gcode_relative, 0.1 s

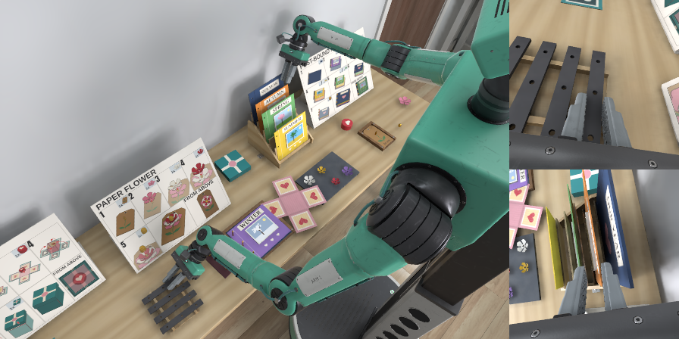R 698 -350 1071, -3 51 -86, 97 -19 -14, 18. L 584 481 826, 22 82 -53, 97 -25 1, 19. Base. Camera 112 671 2068, 34 -48 -81, -80 -60 1

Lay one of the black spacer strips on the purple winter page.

T2 G91 G1 X-0.2 Y0.1 Z1.1 A0.0 B0.0 C0.0 S0.2
